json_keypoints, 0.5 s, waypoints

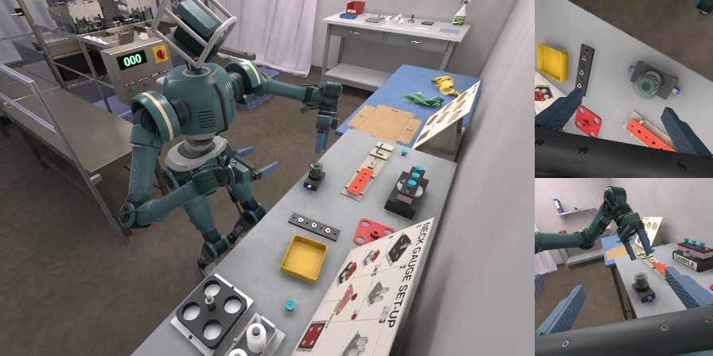R 398 -69 231, 12 99 -9, 99 -12 3, 110. L 478 173 174, 18 -39 -90, -28 86 -43, 110. Base. Camera 869 -592 754, -49 57 -65, 76 65 0
{"right": {"points": [383.6, -187.7, 242.1, 333.9, -61.3, 229.0, 462.9, -76.9, 233.4]}, "left": {"points": [456.3, 220.7, 282.3, 459.6, 229.2, 146.1, 495.5, 117.5, 202.0]}, "base": [0.0, 0.0, 0.000]}

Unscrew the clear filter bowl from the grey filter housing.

{"right": {"points": [383.5, -187.7, 242.4, 333.7, -61.3, 229.4, 462.7, -76.9, 233.7]}, "left": {"points": [468.0, 184.9, 268.2, 485.1, 226.2, 139.3, 463.8, 99.9, 161.5]}, "base": [0.0, -0.1, 0.000]}
